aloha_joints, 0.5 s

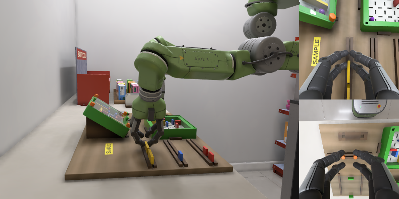R joints 12 -1 70 48 110 159 9, 527 -293 107, 0 0 -100, 0 100 0, 20, tips 18 -18 147, 18 18 147, -18 18 147, -18 -18 146. L joints 6 31 47 15 64 -116 34, 645 154 54, 0 -42 -91, -100 0 0, 1, tips 18 8 147, 18 -9 147, -18 -11 148, -18 10 148. Torso joints 744. Base. Camera 749 857 277, -16 -98 -15, -99 16 2
[0.111, 0.543, 0.816, 0.256, 1.113, -2.032, 0.594, 0.01, 0.018, 0.008, 0.147, 0.018, -0.009, 0.147, -0.018, -0.011, 0.148, -0.018, 0.010, 0.148, 0.209, -0.024, 1.222, 0.841, 1.924, 2.774, 0.150, 0.16, 0.018, -0.018, 0.147, 0.018, 0.018, 0.147, -0.018, 0.018, 0.147, -0.018, -0.018, 0.146, 0.744, 0.000, 0.000, 0.000]

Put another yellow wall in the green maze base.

[0.106, 0.518, 0.862, 0.301, 1.164, -2.116, 0.674, 0.00, 0.018, -0.002, 0.142, 0.018, 0.005, 0.140, -0.018, 0.006, 0.140, -0.018, -0.008, 0.140, 0.209, -0.029, 1.218, 0.843, 1.944, 2.752, 0.169, 0.16, 0.018, -0.018, 0.147, 0.018, 0.018, 0.147, -0.018, 0.018, 0.147, -0.018, -0.018, 0.146, 0.747, 0.000, 0.000, 0.000]
